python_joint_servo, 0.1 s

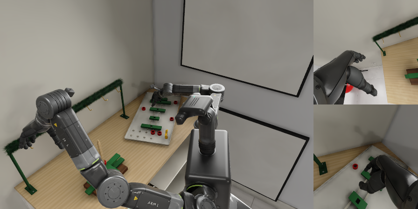R joints 82 104 -76 106 59 -59 93, 417 -620 108, 40 14 -90, 32 -95 -1, 21, tips 15 21 124, 15 72 126, 7 43 74, -10 40 66, -21 39 60. L joints 125 15 -47 43 52 -110 18, 594 202 479, 0 0 -100, -100 0 0, 96, tips 15 12 123, 21 -106 124, 4 -106 125, -13 -107 122, -28 -104 102. Torso joints 215. Base. Camera 90 654 1031, 18 -79 -58, -98 -21 -2
right.servo_j([1.423, 1.810, -1.332, 1.851, 1.026, -1.025, 1.628])
right.gripper.move(0.021)
right.move_thumb(0.015, 0.021, 0.124)
right.move_index(0.015, 0.072, 0.126)
right.move_middle(0.007, 0.043, 0.074)
right.move_ring(-0.010, 0.040, 0.066)
right.move_little(-0.021, 0.039, 0.060)
left.servo_j([2.185, 0.258, -0.817, 0.744, 0.914, -1.914, 0.313])
left.gripper.move(0.096)
left.move_thumb(0.015, 0.012, 0.123)
left.move_index(0.021, -0.106, 0.124)
left.move_middle(0.004, -0.106, 0.125)
left.move_ring(-0.013, -0.107, 0.122)
left.move_little(-0.028, -0.104, 0.102)
torso.move(0.215)
base.move(0.000, 0.000, 0.000)

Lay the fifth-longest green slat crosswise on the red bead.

right.servo_j([1.393, 1.803, -1.345, 1.701, 1.025, -0.997, 1.632])
right.move_index(0.015, 0.072, 0.125)
right.move_little(-0.021, 0.039, 0.059)
